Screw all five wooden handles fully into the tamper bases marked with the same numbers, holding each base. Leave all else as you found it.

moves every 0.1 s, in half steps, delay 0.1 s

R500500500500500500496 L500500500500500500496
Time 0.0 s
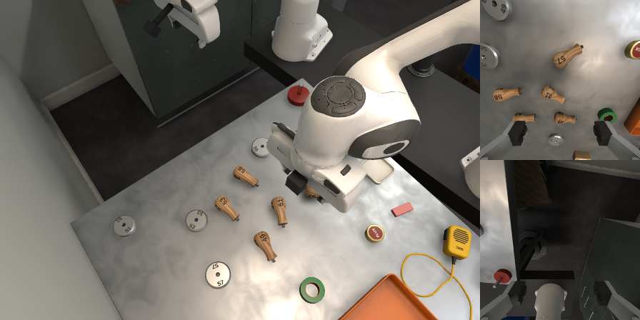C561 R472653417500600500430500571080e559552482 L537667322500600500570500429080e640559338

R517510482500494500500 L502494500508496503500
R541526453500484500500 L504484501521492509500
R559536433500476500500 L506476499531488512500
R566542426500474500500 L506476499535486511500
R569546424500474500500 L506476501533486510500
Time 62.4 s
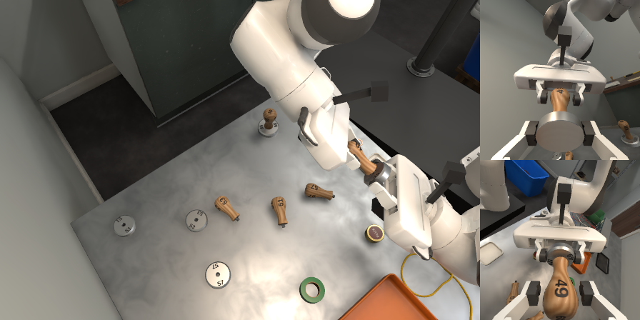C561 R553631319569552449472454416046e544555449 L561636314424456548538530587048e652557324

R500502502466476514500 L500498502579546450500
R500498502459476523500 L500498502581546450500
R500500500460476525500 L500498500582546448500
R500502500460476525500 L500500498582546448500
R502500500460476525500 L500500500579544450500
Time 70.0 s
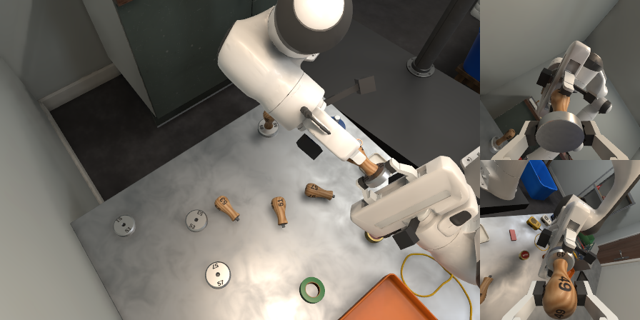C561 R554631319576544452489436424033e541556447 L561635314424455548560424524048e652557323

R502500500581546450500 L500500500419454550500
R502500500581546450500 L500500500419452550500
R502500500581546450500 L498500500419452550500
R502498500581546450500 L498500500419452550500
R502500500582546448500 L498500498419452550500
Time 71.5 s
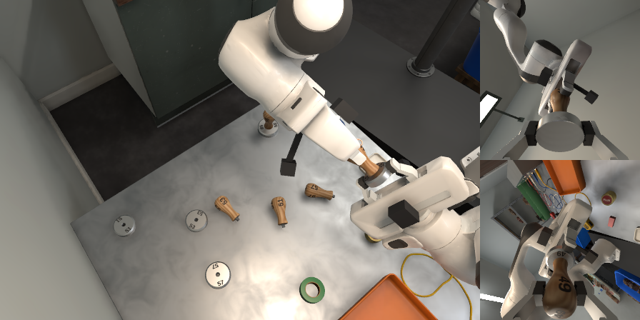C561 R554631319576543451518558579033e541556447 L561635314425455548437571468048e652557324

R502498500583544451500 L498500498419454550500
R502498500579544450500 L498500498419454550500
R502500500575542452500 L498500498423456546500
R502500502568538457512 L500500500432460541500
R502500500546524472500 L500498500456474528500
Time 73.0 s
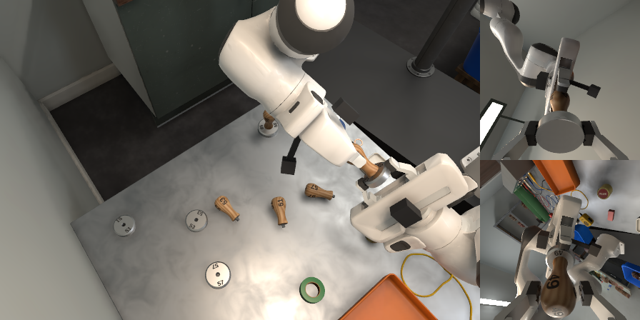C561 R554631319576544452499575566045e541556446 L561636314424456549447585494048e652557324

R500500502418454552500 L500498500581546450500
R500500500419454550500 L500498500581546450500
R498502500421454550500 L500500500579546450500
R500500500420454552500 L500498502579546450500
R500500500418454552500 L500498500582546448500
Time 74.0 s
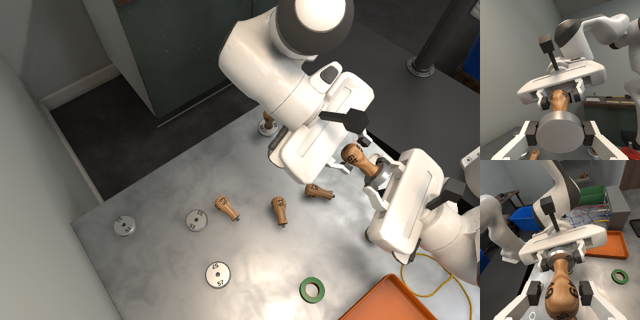C561 R554631319576544452444505417045e541556447 L561636314424456548559484579048e652557323

R500500500419454550500 L500500500580546448500
R502500500419454550500 L500500500580546448500
R500500500421456550500 L500498500579546450500
R500500500425458548500 L500498500577542454500
R500500502432462543460 L500500500568538459500
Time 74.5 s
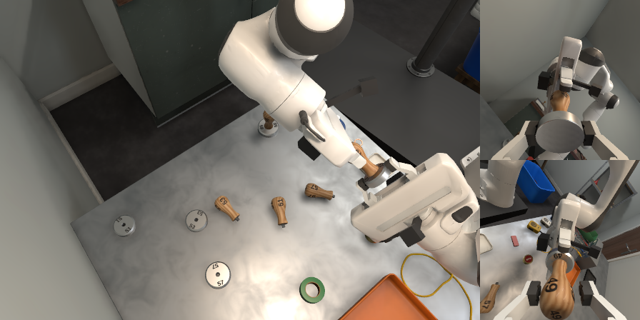C561 R554631319576544452500426433045e541556447 L561635314424456549553416508048e653557323

R500500500456474528460 L500500500544526472500
R498500500480488511460 L498500500520512487500
R500500500494496503500
R500498500498500500466
R502498498 L500500502500500500500
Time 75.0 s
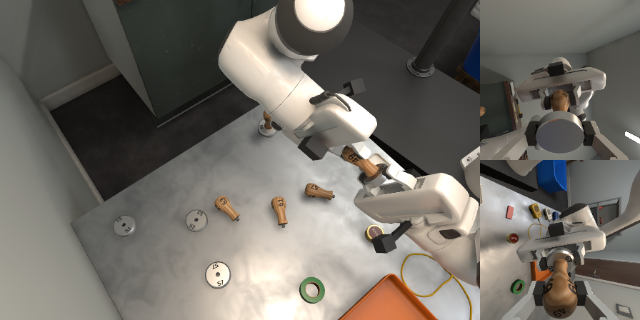C561 R554632319576544452525412459033e541556447 L561635314424456548536410475048e653557323

L500500502
R502498498500500500500
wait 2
R500498500518512486500 L500500502465480522500
R500498500538522475500 L500500502430460543500
R500498498544524474500 L498500502419454550500
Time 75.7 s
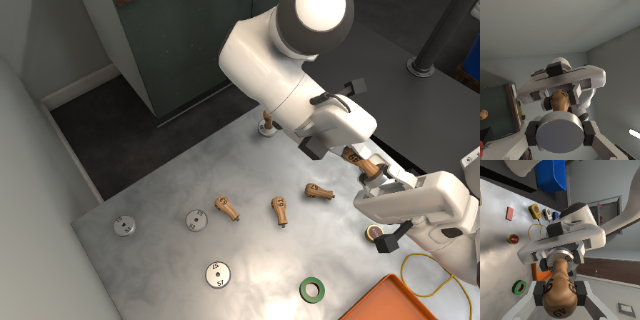C561 R554631319576544452520414453033e541556447 L561635314424456548544411487048e653557323

R500500498544524474500 L498502500421454548500
R502500500544526474500 L500500500419454548500
R504498501544526474500 L500500500419454548500e497498510
R504498501544524474500 L500500500419454548500
R500500498544524474500 L498500498421452550500
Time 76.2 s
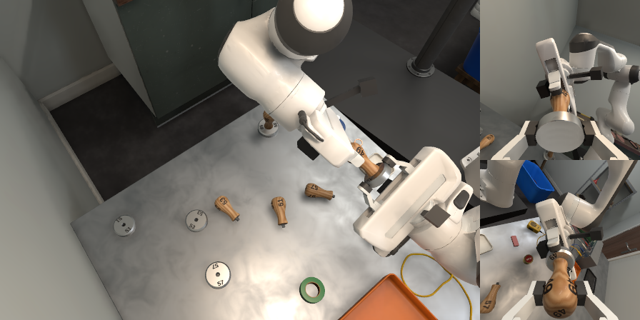C561 R554631319576544451483441421033e541556447 L562635314425456549564465568048e652557324

R502500500544524474500 L498500498421454550500
R502500500544526474500 L498500500421454550500
R502500500542526471500 L498500500421454550500
R502500500542524471500 L500498500421454550500
R502500500544524474500 L498498500421454548500
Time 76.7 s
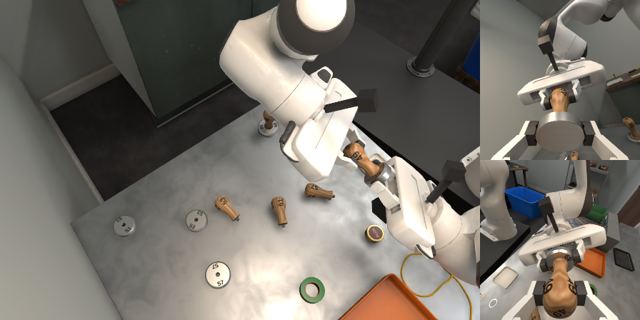C561 R554631319575544451452487413033e541556447 L561636314425456548522552582048e651557324

R502500500544524474500 L500500500419454550500
R502500500544524474500 L498500500419454550500
R500500500544522472500 L498500500421454550500
R502498500544522472500 L500498502421454550500
R502498500544524474500 L500500500419454548500
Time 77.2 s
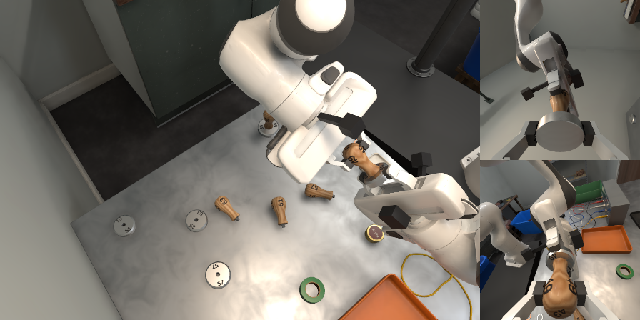C561 R554632319576544451435541436033e541556446 L561635314424456548453588508048e651557324

R502498500542524473500 L500500500419454548500
R500500500542524473500 L498502500421454550500
R500500498544524472500 L498502500421454550500
R502498500544524472500 L498500500421454550500
R502498500542524473500 L498500500421454548500
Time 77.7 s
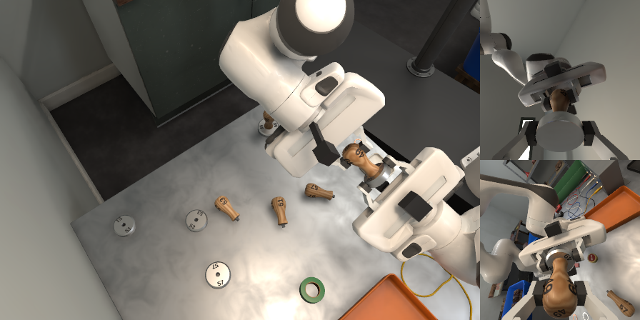C561 R554632319576544452441577478033e541556446 L561635314424456548437531429048e651557324

R502498500542524473500 L498500500421454550500
R504498501544524472500 L500500500419452550500
R502500500542524473500 L498500498423454546500
R500500500526516483500 L498500500454472530500
R498502500509506493500 L498500500485492510500
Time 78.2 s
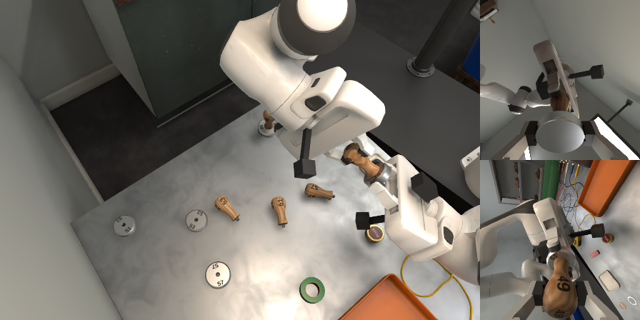C561 R555631319576544452460590519034e541556447 L561636314424456548473453416048e652557325

hold
hold
R498500500502500500500
hold
L500498502498500502528
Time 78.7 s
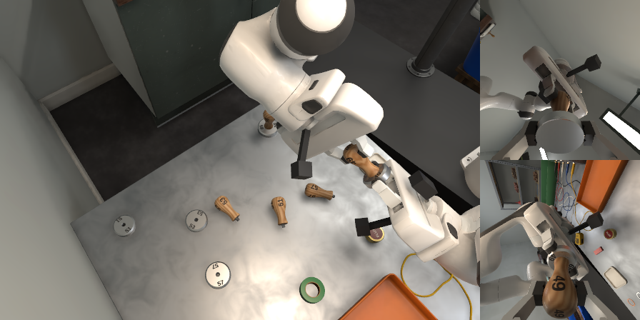C561 R554631319576544452463590523034e541556447 L561636314424456548479447418048e651557324

hold
hold
L502498500500500500500
hold
hold
R490496511500500502500
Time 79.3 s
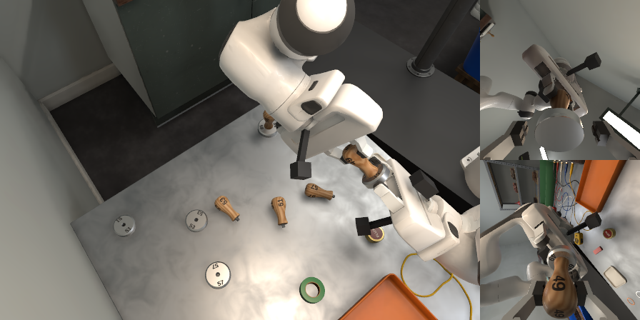C561 R554632319576544452463590524033e541556446 L561635314424456548479447418076e651557325

R467492532503500506500
R455498552508500513500
R459516563515500522500
R475532569520498529500 L500500500
R483544568520498533500
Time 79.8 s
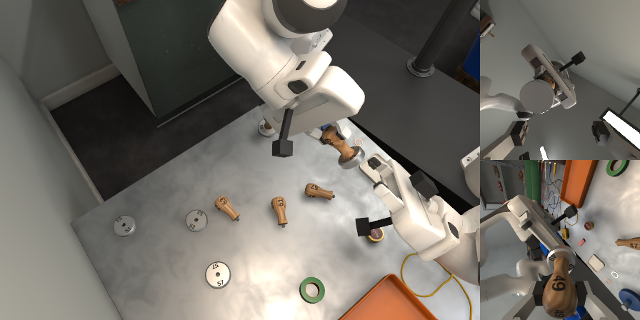C561 R546634331569558456451582532033e544553454 L561635314424456548479447418076e651557325

R489552567520500533500
R496558564520500531500
R500558563520498531500
R500562561520498533500e511498522
R502562561520500533500
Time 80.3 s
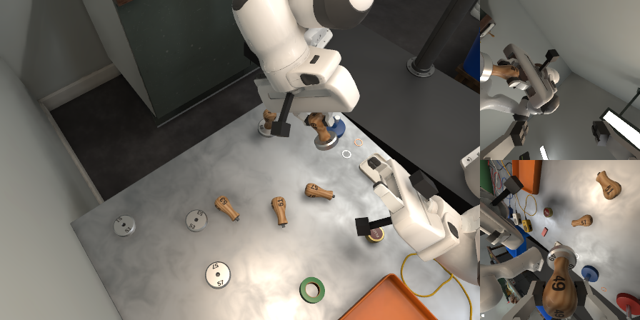C561 R544650350545585471428553545033e550551465 L561635314424456548479447418076e651557325

R502564559520500531500
R503564557520500531500 L500500500
R501566555520500533500
R501566551520498533500
R502570547520498531500
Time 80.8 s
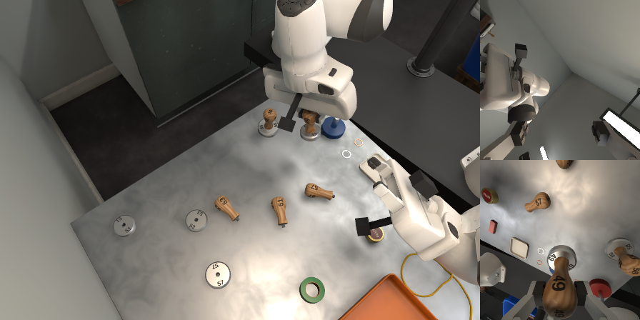C561 R544666364520597487418524552033e553551466 L561635314424456548479447418076e651557325

R501568536518500529500
R499558524513500522500
R500540512508500513500
hold
R502502500
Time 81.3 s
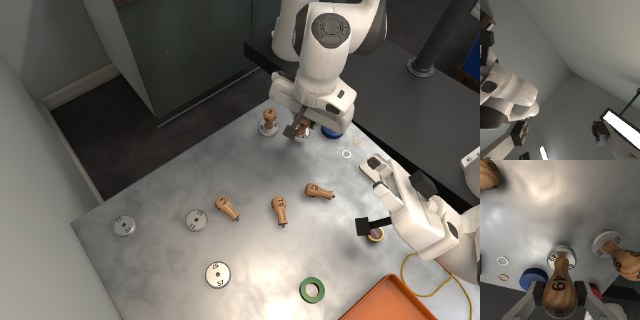C561 R544681371500600501416500554033e550552458 L561635314424456548479447418076e651557325

hold
hold
hold
R500516500499500494500
R502532500500500488500
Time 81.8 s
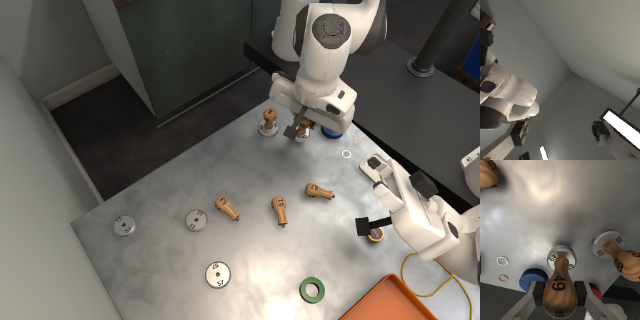C561 R544682371502600500416502554033e549553456 L561635314424456548479447418076e651557325

R502532502501500490500
R502522502501500496536
hold
R498504500
R500502500
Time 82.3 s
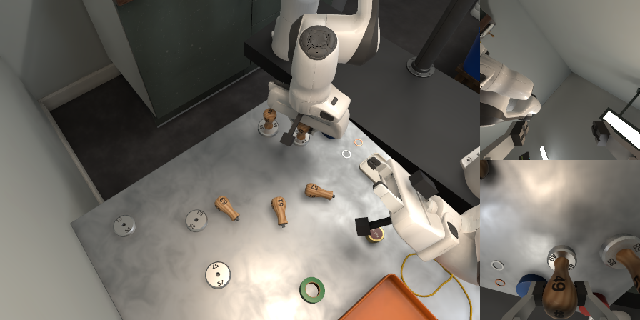C561 R544688371506600500416505554052e546554451 L561635314424456548479447418076e651557325

hold
hold
hold
hold
R490470483498492500506 L500500500533520478500
R477444463496486499500 L500500500566540458500
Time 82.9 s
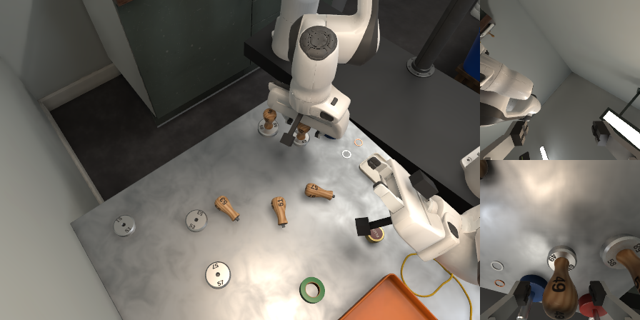C561 R544687371507600501415505553069e546554451 L561635314424456548476450417076e651557325

R460444438496480501500 L500500500577544452500
R448462420496476501500 L498502500577544450500
R441476411494474501500 L500500500577544450500
R443484410494472501500 L500498500577544452500
R444492408494472503500 L500500498577544452500
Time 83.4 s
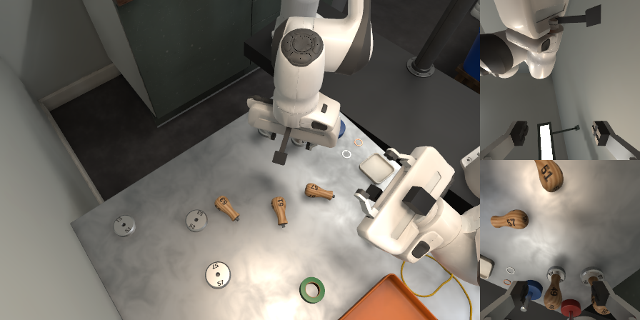C561 R530675349506600497405506530075e540556445 L561635314424456548435543437076e652557324

R442498407492474503500 L500502500577544452500
R443500410492474501500 L502500502577544452500
R441500409492474501500 L498500500577544452500
R442504407492474503500 L498500498577544452500
R444506408492474503500 L500498500575544452500
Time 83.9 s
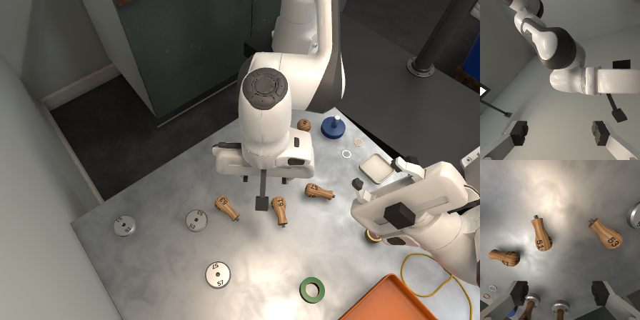C561 R515675326505600493400506506075e529564433 L561636314424456548454589509076e652557324

R446510408492474501500 L500500500575544452500
R446514408492474501500 L500500500571540455500
R446518408492474503500 L500500500544524474500
R447524410492474503500
R451534411492474503500 L500500500500500500500
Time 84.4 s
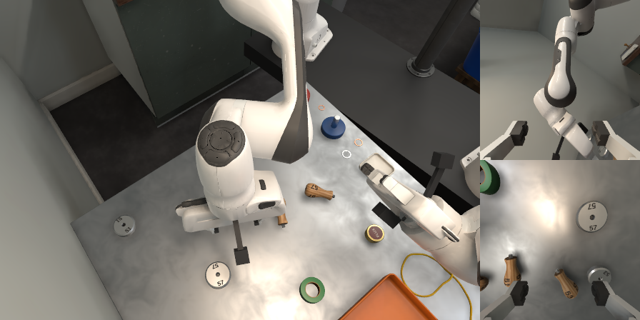C561 R500679301506599488402504480075e519582417 L561635314424456548499575566076e652557324

R457548416492474503500
R471562434494478503500
R482566453494482501500
R494546473494490501500
R500522486496496501500
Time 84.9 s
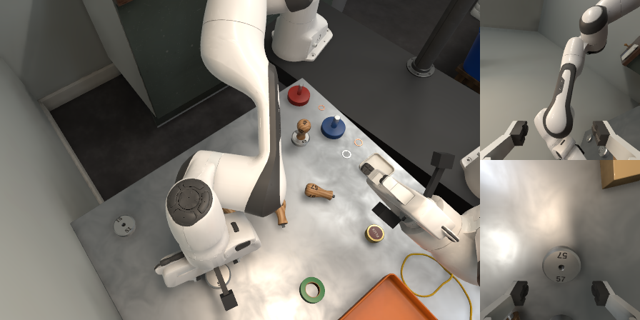C561 R490694283508599485409501459075e514612403 L561635314424456548498575566076e652557324

R503504494
hold
hold
R500498498
hold
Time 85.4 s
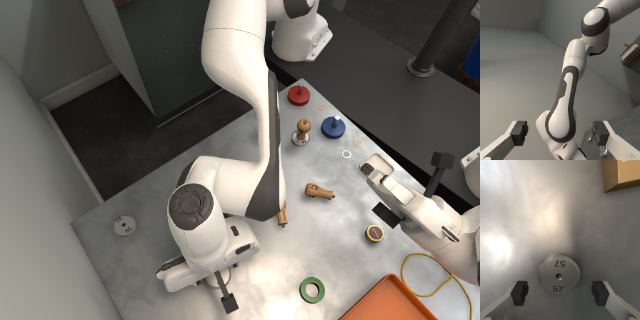C561 R490694282507598484409500458075e515612403 L561635314424456548498575566076e652557324

R500502500
R502512498
R502522498
R504524499
R502516498500500500460
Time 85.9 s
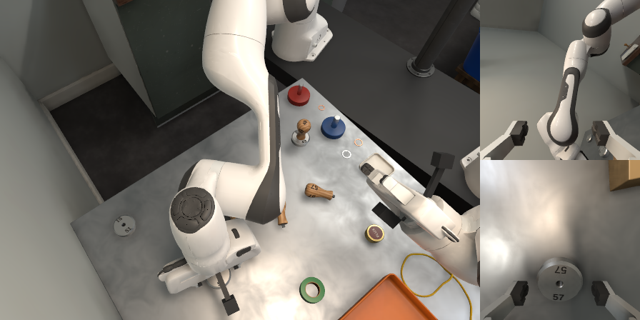C561 R491698282507598484409500458075e515615402 L561635314424456548498575566076e652557324

R502510498500500500460
R500506500500500500460
hold
R500498500500500500460
R500498500500500500490
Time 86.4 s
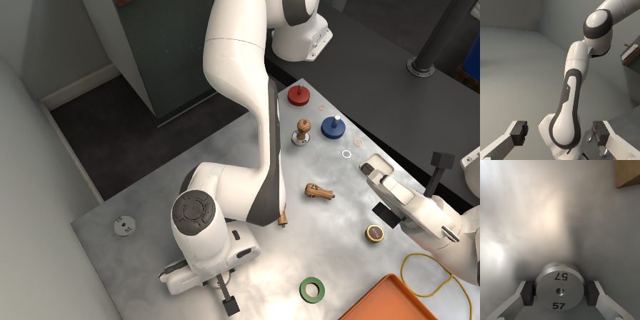C561 R491699282507598484409500458057e515616402 L561635314424456548498575566076e652557324

R500498500500500500490
R500498500500500500490
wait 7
R513462508497500494500
R526428518492500487500
R536404529485500480500
R549412539484500472500 L500500500
R556414546482500467500
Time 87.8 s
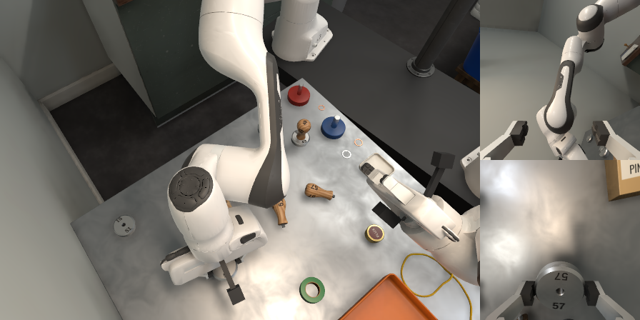C561 R498685287518595476409507458057e510597411 L561635314424456548498575566076e652557324

R560414546482498467500
R562418549482498467500
R562420551482500467500
R562422551482500469500
R564424551482498469500e476462573
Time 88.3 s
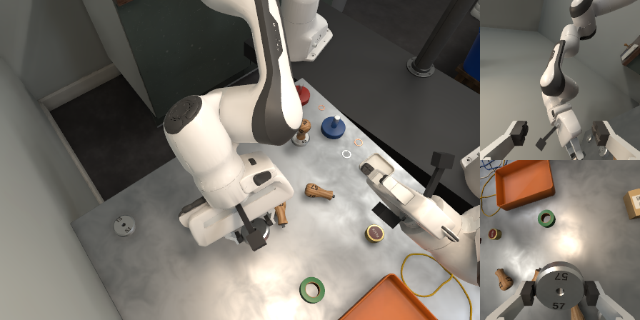C561 R514663300543581460414524456057e505578431 L561635314424456548498575566076e652557324

R566424549482498467500
R566424549480498467500
R573426546480498467500
R577430545482498467500
R582434539482498467500
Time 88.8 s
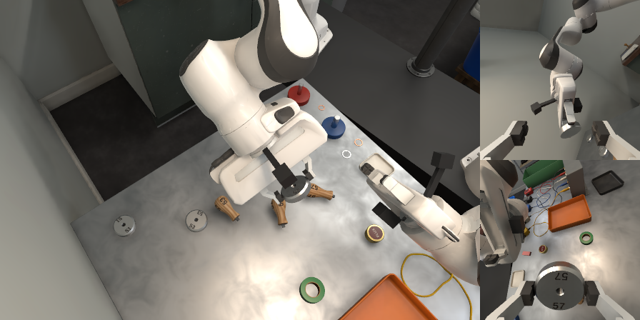C561 R533643313563557448423539450057e498573449 L561635314424456548498575566076e652557324

R587440532480498467500
R589462514482498469500
R585484497485498474500
R555496493492498485500
L500500500
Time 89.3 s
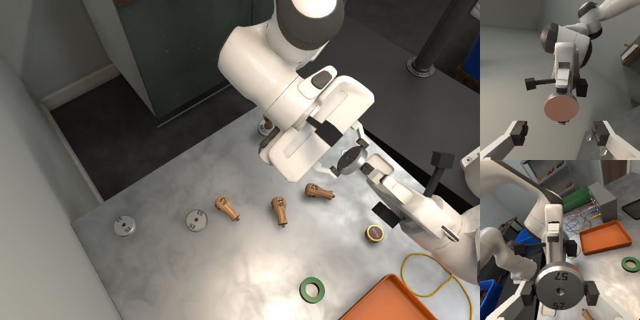C561 R554633318574533442434548443057e487584451 L561635314424456548498575566076e652557324

hold
hold
hold
R500498500
R509504493
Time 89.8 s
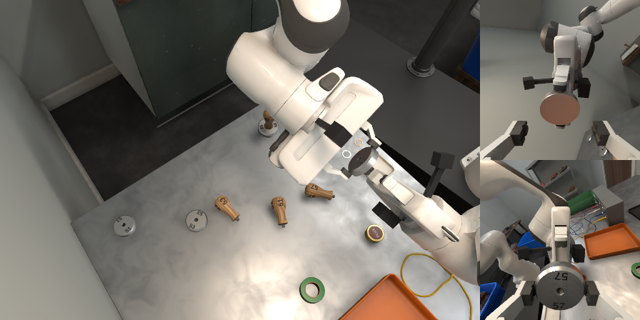C561 R556632317575531442435549442057e486586449 L561635314424456548498575566076e652557324

R524514483
R531520478
R529516482498502500500
R518510488
R509504495
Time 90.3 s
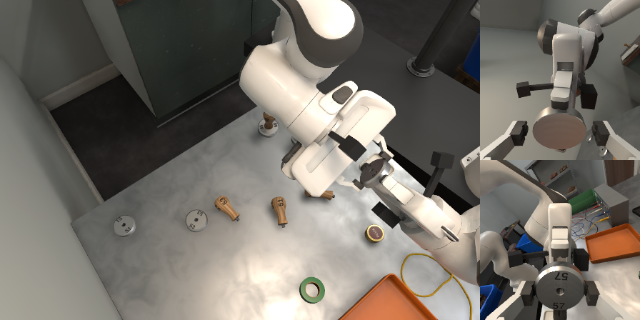C561 R563637313575530441435549442057e486591442 L561635314424456548498575566076e652557324

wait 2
L500500500500500500460
L500500500500500500460
L500500500500500500460
hold
L500500500500500500460
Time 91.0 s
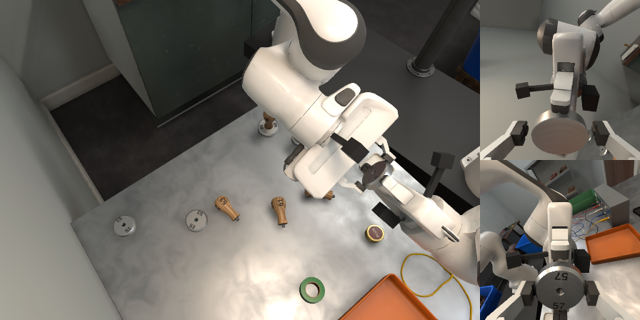C561 R563637313575530441435549442057e486591441 L561635314424456548498575566057e652557324

L500500500500500500490
R500500500500500500513 L500500500500500500490
L500500500500500500490
hold
hold
hold
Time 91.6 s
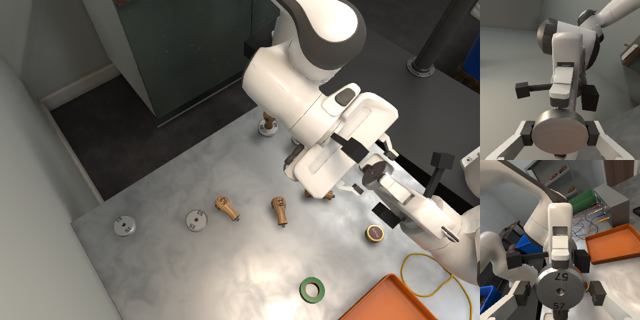C561 R563637313575530441435549442070e486591441 L561636314424456548498575566057e652557324

R500500500
R487496508500498502500
R464488526501496504500
R451490536502492512500
R455506534503484521500
R466524530503480527500 L500500500517510490500
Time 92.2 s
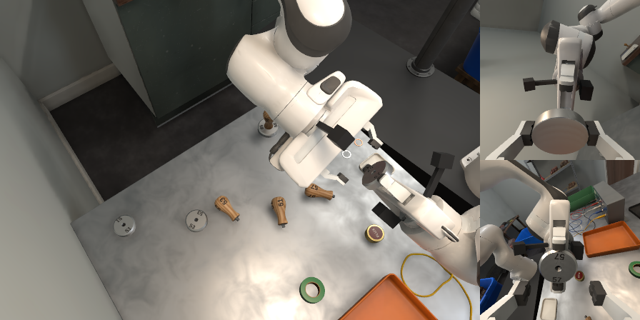C561 R556635318575536445434545439070e487585449 L561635314424456548498575566057e652557324

R468538528504480529500 L500500502546528472500
R476544525504478531500 L500498502566538458500
R485550520504480531500 L500498498571540455500
R491552519504480529490 L500498500571540455500
R494554515504480529500 L500500500571540455500
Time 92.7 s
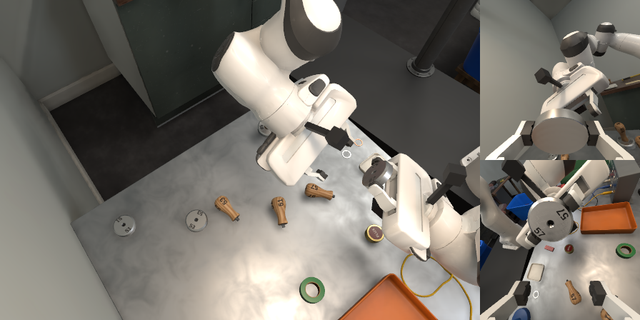C561 R549648325571560462438528427070e497573451 L561636314424456548545519587057e652557324

R496554512504480529500 L500500500571540455500
R497554510504480531500 L498500500570540457500
R496554512504480531500 L500498500572540457500
R498552512504482531500 L500498500573540455500
R499554510504482531500 L500498500571540455500
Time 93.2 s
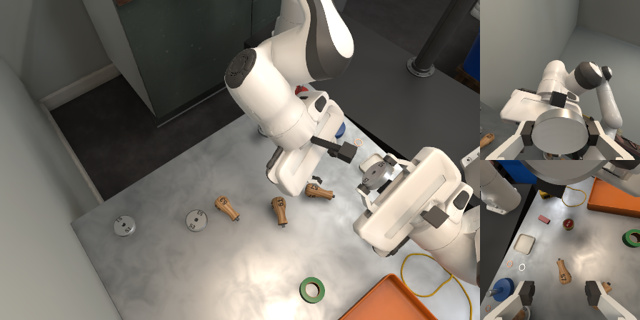C561 R548663329557579478448514416060e506569444 L561636314424456548565441549057e652557324

R499554510504480531500 L500498500570542457500
R497554510504480529500 L500500500571540455500
R497552508502480529500 L500500502571540455500
R497552508502482531500 L500498502555530467500
R497552508504482531500 L500500500524514485500
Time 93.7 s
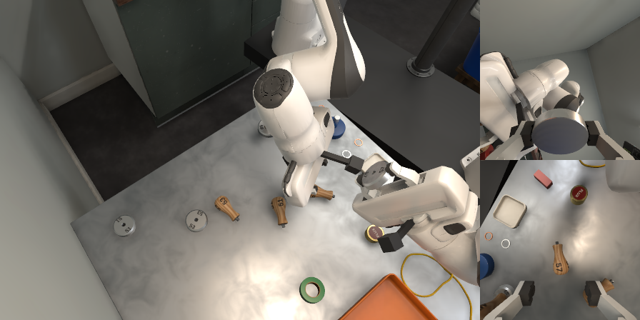C561 R547676331539591489461505408060e512569437 L561635314424456548540410482057e652557324

R499552506504480531500
R497548504502482529500 L500498500500500500500
R499538504501486522500
R500522502500492512500
R502510500 L498500500
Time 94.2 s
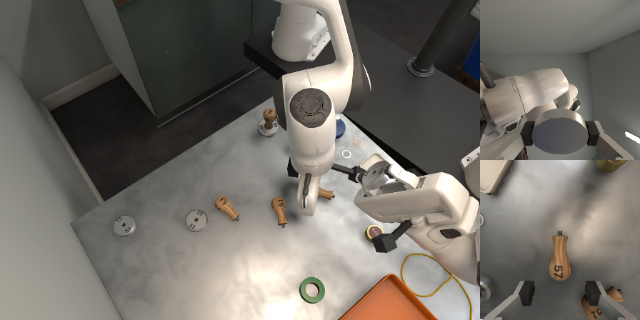C561 R547689332518598496476500403060e520571429 L561635314424456548536410475057e652557323

hold
hold
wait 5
R500502502
hold
hold
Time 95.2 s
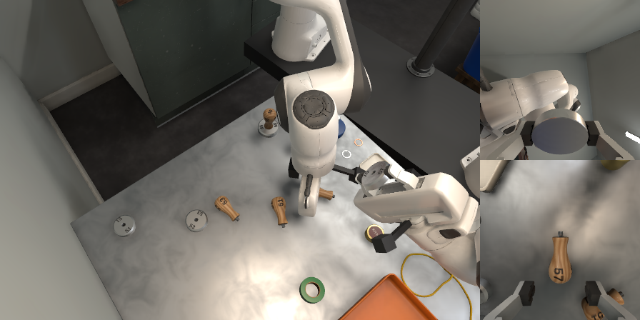C561 R547689332517598496476500403060e520571428 L561636314424456548536410475057e652557323

hold
R502524498
R504548497
R506548499500502500500
R504530501500502502460
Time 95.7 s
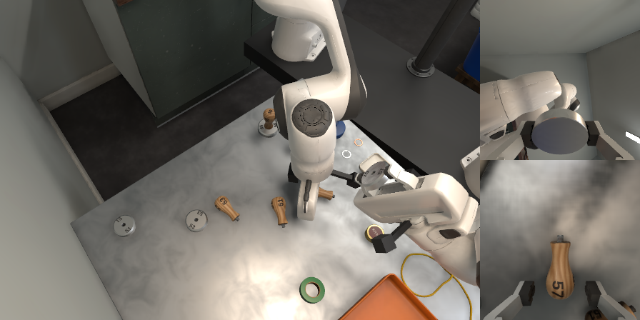C561 R547697332517598496475500403060e519576424 L561636314424456548536410475057e652557323

R504514501500500502460
R500508498500500500460
R500502500
R500500500500500500460
R500500500500500500466
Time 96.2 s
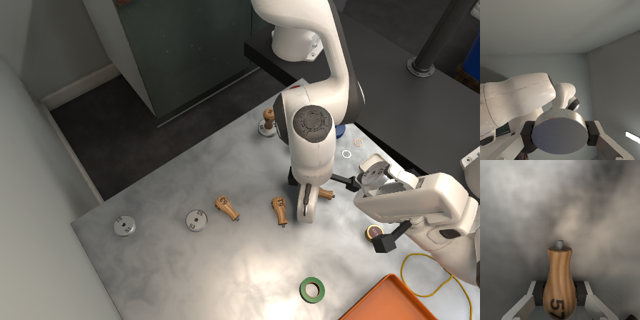C561 R548699332517598496475500403033e519577422 L561636314424456548536410475057e652557323

R500500500
hold
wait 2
R498464500497502504500
R494428499493504509500
R490404497490504515500
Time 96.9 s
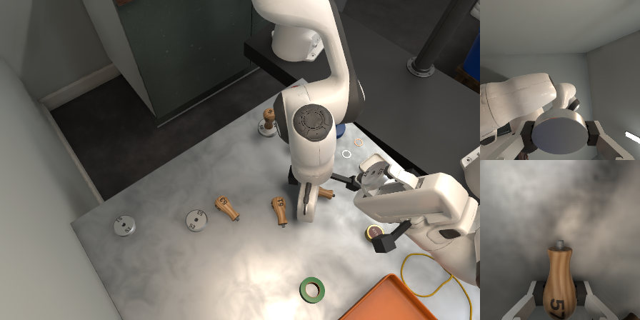C561 R547694332515599494474498403033e522572427 L561636314424456549536410475057e652557323

R486402498489504519500
R482398496489506521500
R482398496487506522500
R480400495487506522500
R482398498487506520500
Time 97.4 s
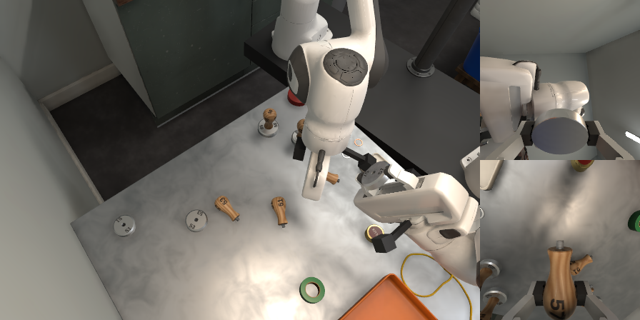C561 R543667331496598482471481406033e537558443 L561636314424456548536410475057e652557323

R482398496487508520500
R482398496487508520500
R485398492487506520500
R492400487487506520500
R509420479489506521500
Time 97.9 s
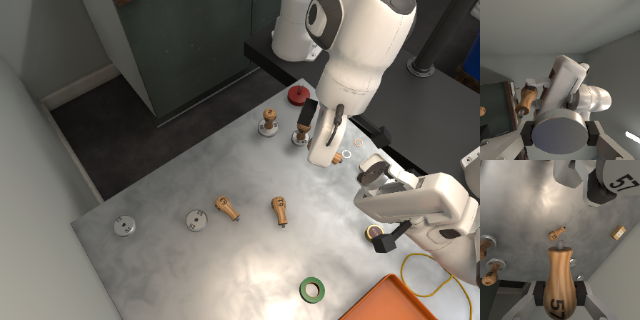C561 R539639329476592470470464412033e551553456 L561636314424456548536410475057e652557323

R522446475489506519500
R519472480492504511500
R510488489497500504500
R503496496
R502500498500500500500
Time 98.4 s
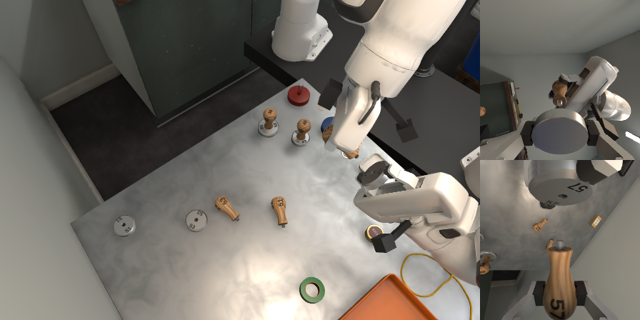C561 R542628325465587466472455415033e551553456 L561636314424456548536410475057e652557323

hold
R500500500
hold
hold
R513510490
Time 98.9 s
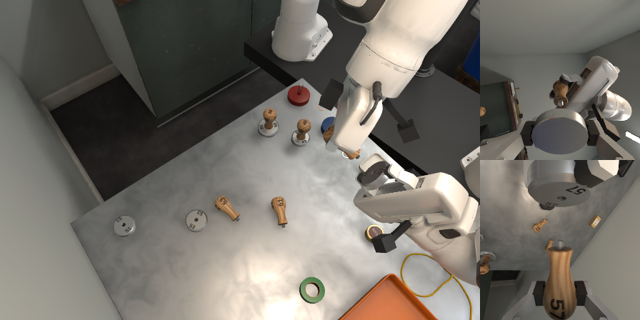C561 R542628325465587466472455415033e551553456 L561636314424456548536410475057e652557323

R529520480
R531520478
R526514485
R517508490
R509508493
